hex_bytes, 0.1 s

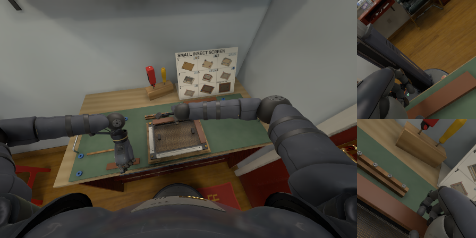R -16 582 407, 1 100 0, -19 0 98, 15, tips 17 26 107, 17 66 108, 6 45 63, -10 42 56, -22 42 51. L -250 597 164, 0 100 0, -19 0 98, 24, tips 16 -19 106, 17 -74 108, 6 -43 74, -10 -40 66, -22 -39 60. Base. Head 0 55. Camera 1455, 0 82 57, 100 0 0

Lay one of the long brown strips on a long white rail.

7FF7F9809800800800FFF800800800800800800800800800800800800800800800800800800800800800BF0800800800800800800800800800800800800800800800800800800800800
